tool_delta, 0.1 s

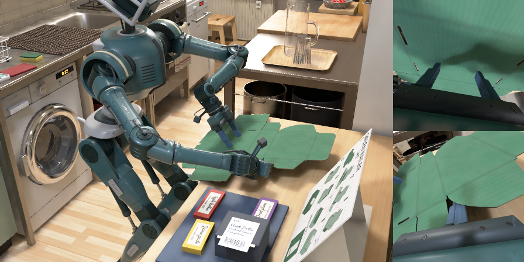R 220 862 1334, 51 50 70, 81 0 -58, 0. L 120 850 1509, 51 82 -25, 44 0 90, 80. Base. Camera 1682, -1 47 88, 100 2 0

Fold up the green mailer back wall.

R500500500500500500500 L502499517501499500500
